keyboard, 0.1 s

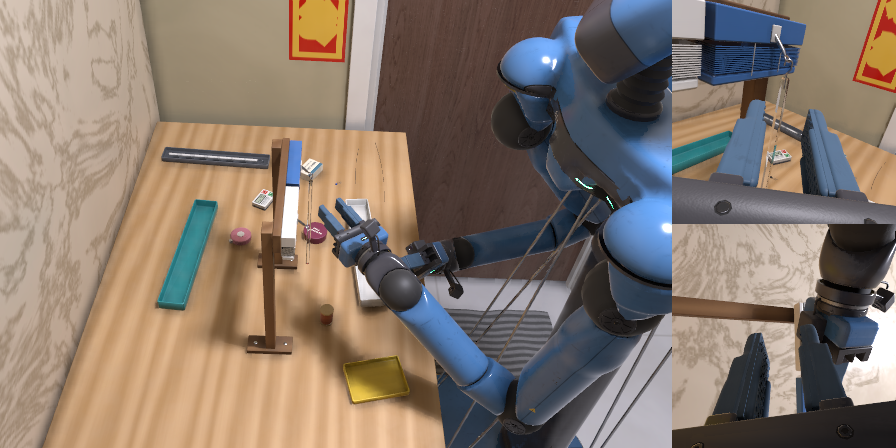R 172 974 869, -74 -36 -56, 52 -85 -13, 26. L 37 854 912, -56 -8 83, 83 0 56, 30. Camera 1138, 4 70 71, 100 -5 0

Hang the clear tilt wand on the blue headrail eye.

esc
